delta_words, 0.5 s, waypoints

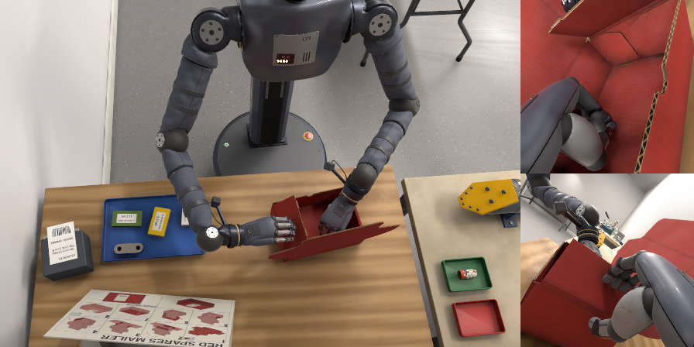R 105 1272 398, 59 80 13, 78 -61 15, 53, tips 15 13 124, 21 81 125, 4 81 125, -12 82 121, -28 84 109. L 246 1368 431, -14 97 -19, 58 24 78, 0, tips 21 -44 81, 17 -47 124, 6 -43 75, -10 -40 66, -22 -39 60. Base. Camera 1383, 3 91 41, 100 -4 0

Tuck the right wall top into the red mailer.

R right 15 down 43 away 3 tipnear 3 ccw 1 tipleft 14 close 1t500500500i501500500m500499500r500500500l500499500 L down 20 near 1 tipaway 1 tipright 1t500499499i496477504m500500500r500500500l501500499 B500500500
